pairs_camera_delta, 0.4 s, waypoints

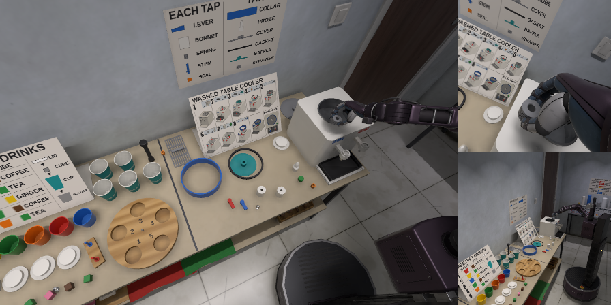R 407 -127 903, -36 45 82, -30 -89 35, 25, tips 12 19 104, 20 56 105, 5 56 105, -9 36 47, -18 35 43. Base. Camera 988, 2 -53 -85

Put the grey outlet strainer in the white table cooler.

position x=+40 y=-84 z=+46 rotation rx=+0.1 ry=+6.2 rz=+10.0 grip=-15 thumb thumb_x=+2 thumb_y=+17 thumb_z=-4 index index_x=-1 index_y=-8 index_z=-2 middle middle_x=+0 middle_y=-7 middle_z=-2 ring ring_x=+0 ring_y=+0 ring_z=+0 little little_x=+1 little_y=-1 little_z=+1 | base forward=+0 left=+0 turn_left=+0.0
